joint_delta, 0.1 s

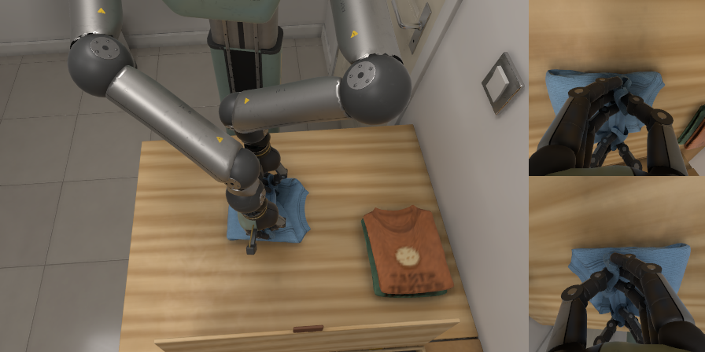R joints 84 -15 -120 63 -54 14 -102, 480 159 49, -9 15 -99, 8 -99 -15, 5, tips 0 -14 145, 23 0 146, 0 9 147, -23 0 146. L joints 90 17 -129 121 -67 -21 106, 352 146 48, 6 17 -98, -9 98 16, 5, tips 0 14 145, 23 -3 146, 0 -9 147, -23 0 146. Torso joints 838. Base. Camera 791 221 925, -46 -9 -88, -16 99 -2

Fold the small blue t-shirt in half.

R500499500499500500501498t500499499i500509500m500504499r500509500 L501500500501500501500498t500501499i500491501m500496499r500491500 B500500500
